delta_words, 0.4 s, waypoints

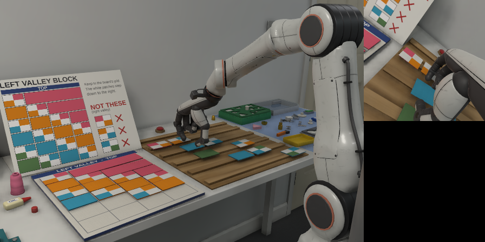R 39 442 1173, 1 100 -1, -62 2 78, 34, tips 21 28 161, 22 105 162, 9 62 105, -14 57 93, -31 56 84. Base. Camera 479, 1 30 96, 100 -2 0

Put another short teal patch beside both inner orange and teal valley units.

R right 8 down 3 away 20 tipaway 0 open 1t500500500i500500500m500500500r500500500l500500500 B500500500
